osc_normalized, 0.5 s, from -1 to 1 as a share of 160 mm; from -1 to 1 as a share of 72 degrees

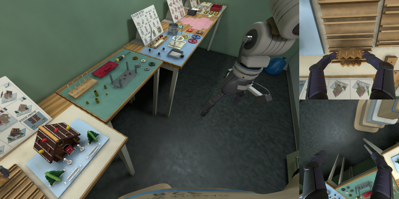R 295 -329 312, 0 0 -100, -11 99 0, 123, tips 0 -70 146, 0 70 147. L 328 550 62, 0 0 -100, -70 72 0, 67, tips 0 44 146, 0 -39 146. Base. Camera 91 -19 673, 63 -17 -76, -26 -97 0

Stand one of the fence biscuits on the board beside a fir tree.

[0.000, -0.001, 0.000, 0.000, 0.000, 0.000, -0.95, 0.000, 0.000, 0.000, 0.000, 0.000, 0.000, -0.018, -0.573, 0.420, 0.000, 0.000, 0.000, 0.18, 0.000, 0.000, 0.000, 0.000, 0.000, 0.000, 0.000, 0.000, 0.000]
